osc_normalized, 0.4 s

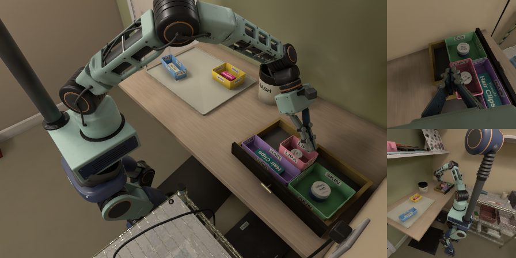R 476 -502 103, -11 -63 -77, -99 11 5, 2. Base. Camera -81 -650 712, 41 54 -73, 75 -65 -7

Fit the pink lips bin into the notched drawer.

[-0.004, 0.002, -0.172, 0.000, 0.000, 0.000, 1.00, 0.000, 0.000, 0.000]
